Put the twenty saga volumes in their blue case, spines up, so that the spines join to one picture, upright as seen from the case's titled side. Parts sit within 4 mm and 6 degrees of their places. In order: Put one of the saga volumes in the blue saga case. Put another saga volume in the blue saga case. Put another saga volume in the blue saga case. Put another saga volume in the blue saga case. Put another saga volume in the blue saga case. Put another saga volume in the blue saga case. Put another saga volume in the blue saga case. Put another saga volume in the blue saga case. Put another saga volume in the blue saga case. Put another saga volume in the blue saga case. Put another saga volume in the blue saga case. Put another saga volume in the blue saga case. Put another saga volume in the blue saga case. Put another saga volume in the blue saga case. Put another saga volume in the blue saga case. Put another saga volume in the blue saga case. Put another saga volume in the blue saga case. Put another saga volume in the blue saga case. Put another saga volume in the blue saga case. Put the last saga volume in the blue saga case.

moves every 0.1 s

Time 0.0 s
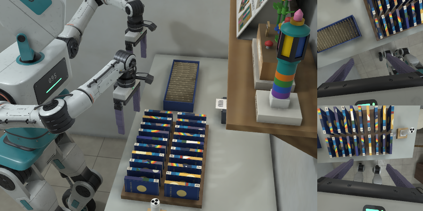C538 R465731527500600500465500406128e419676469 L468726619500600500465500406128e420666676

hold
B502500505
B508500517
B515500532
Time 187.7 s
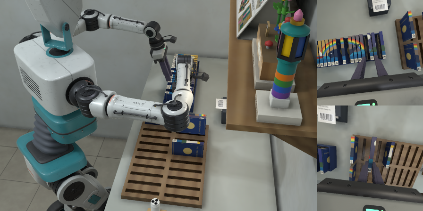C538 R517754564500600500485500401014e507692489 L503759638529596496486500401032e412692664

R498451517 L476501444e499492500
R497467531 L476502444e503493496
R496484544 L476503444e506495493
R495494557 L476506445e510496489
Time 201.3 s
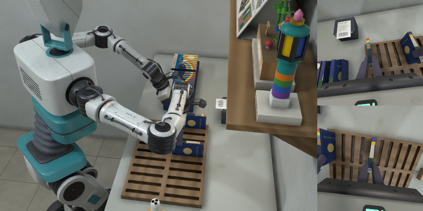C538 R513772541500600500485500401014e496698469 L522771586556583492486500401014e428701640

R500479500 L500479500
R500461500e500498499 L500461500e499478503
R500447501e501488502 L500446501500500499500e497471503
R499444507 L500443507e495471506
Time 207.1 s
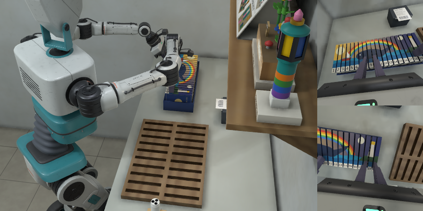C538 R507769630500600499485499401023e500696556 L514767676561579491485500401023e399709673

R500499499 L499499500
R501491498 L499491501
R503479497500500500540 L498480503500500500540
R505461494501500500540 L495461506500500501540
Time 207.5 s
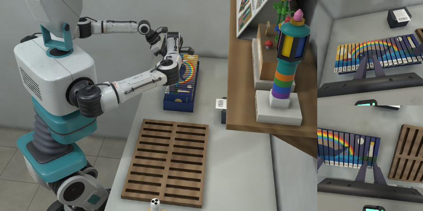C538 R507765629500600499485499401023e501694555 L514763677561579491485500401023e398707674

R506447492501500500540e502471492 L492446509500500503540e498470503
R508441490500500500532e501480495 L490441511500500504540e500466501
R507445491500500500500e498474494 L490447511500500503540e501470499
R506464493 L494463508500500502524
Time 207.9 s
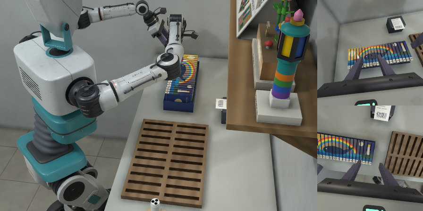C538 R510741625500600500486500401070e501683551 L510740681557582491485500401065e398694675

R504479495 L496479504
R501492498 L499492502500500501500
hold
L500500500
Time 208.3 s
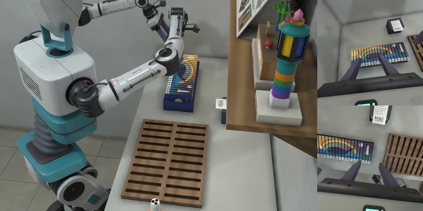C538 R511735624500600500485500401070e501679550 L509734683556582491485500401070e398691674

hold
hold
hold
hold
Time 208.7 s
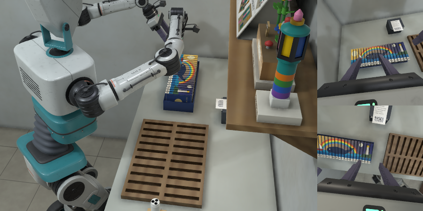C538 R511736624500600500485500401070e501679551 L509734683556582491485500401070e398691674

hold
hold
hold
hold
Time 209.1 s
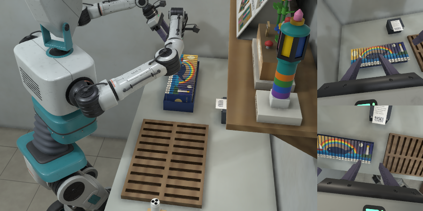C538 R511736624500600500485500401070e501679551 L509734683556582491485500401070e398691674

done
